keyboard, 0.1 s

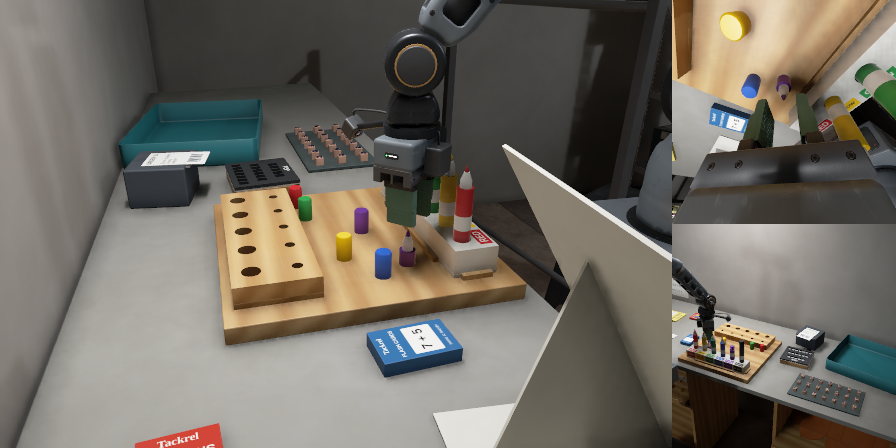R 89 283 654, 1 100 0, 58 0 82, 30. Base. Camera 386, -1 42 91, 100 2 0

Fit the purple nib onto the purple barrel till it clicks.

> d1 f1
